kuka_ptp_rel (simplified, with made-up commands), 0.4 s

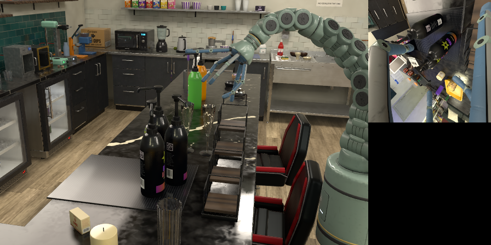R joints -40 0 22 15 -39 23 -108, 594 93 1454, 62 35 -70, -54 84 -5, 120, tips 0 -67 191, 137 -45 167, 39 53 191, -39 53 191, -138 -45 166. Torso joints 269. Camera 433 1421 1777, 18 -93 -33, -98 -20 2

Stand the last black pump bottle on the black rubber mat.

PTP_REL {A1 -0.84, A2 -0.87, A3 0.89, A4 0.63, A5 -3.45, A6 -0.19, A7 2.53}
GRIP(120.4)
